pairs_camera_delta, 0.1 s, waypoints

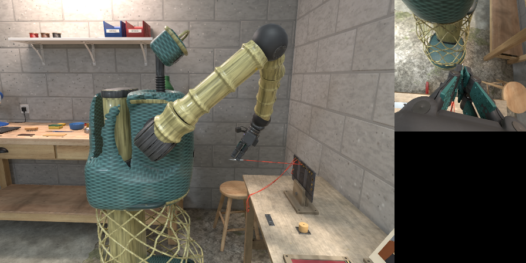R 204 125 1293, -50 82 28, 20 -21 96, 3. Base. Camera 1326, 0 -98 -22

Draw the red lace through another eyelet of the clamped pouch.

position x=-65 y=-3 z=+12 rotation rx=+0.1 ry=-0.1 rz=+0.5 grip=-3 | base forward=-1 left=+0 turn_left=+0.0
